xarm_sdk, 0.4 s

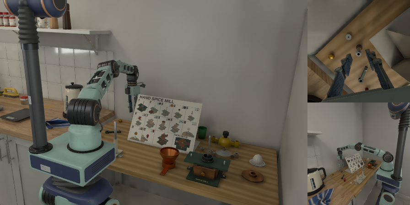R 718 153 132, 6 -2 -100, -40 -92 -1, 46. Base. Camera -745 -656 706, 87 39 -29, 42 -91 3
arm.set_servo_cartesian([717.7, 153.5, 132.2, -179.4, -3.8, -23.4])
arm.set_gripper_position(284)
base.move(0.0, 0.0, 0.0)

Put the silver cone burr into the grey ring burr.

arm.set_servo_cartesian([717.5, 154.0, 101.2, -179.4, -3.7, -23.4])
